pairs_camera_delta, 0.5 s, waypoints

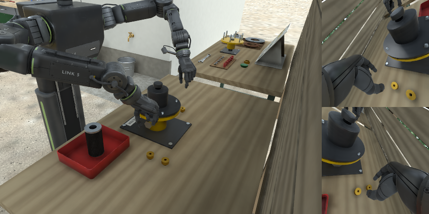R -44 53 737, -4 86 52, 97 -10 24, 18, tips 13 17 104, 13 59 105, 5 37 62, -8 34 55, -18 33 49. L 102 -105 1013, -4 86 51, -38 -49 79, 23, tips 13 -15 104, 13 -64 105, 5 -36 63, -9 -34 55, -18 -32 50. Base. Camera 572, 4 -86 -51

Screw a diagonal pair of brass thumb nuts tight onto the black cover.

R: position x=+8 y=+91 z=+50 rotation rx=+0.1 ry=-4.1 rz=-2.5 grip=+5 thumb thumb_x=+0 thumb_y=-3 thumb_z=+1 index index_x=+0 index_y=+5 index_z=+0 middle middle_x=+0 middle_y=+0 middle_z=+1 ring ring_x=+0 ring_y=-1 ring_z=+0 little little_x=+0 little_y=+0 little_z=+0 | L: position x=+1 y=+88 z=+54 rotation rx=+0.0 ry=-2.0 rz=-1.3 grip=+1 thumb thumb_x=+0 thumb_y=+0 thumb_z=+0 index index_x=+0 index_y=+0 index_z=+0 middle middle_x=+0 middle_y=+0 middle_z=+0 ring ring_x=+0 ring_y=+0 ring_z=+0 little little_x=+0 little_y=+0 little_z=+0 | base forward=+0 left=+0 turn_left=+0.0
